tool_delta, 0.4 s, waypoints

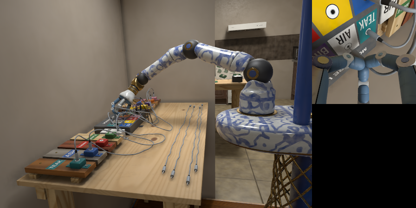R -242 306 1134, -61 66 -43, -60 -74 -30, 2, tips 0 -7 131, 9 4 133, -9 4 133. Base. Camera 395, -1 23 97, 100 6 0

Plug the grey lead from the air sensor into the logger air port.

R499495505500500500498t500502500i494498496m506498496 B500500500
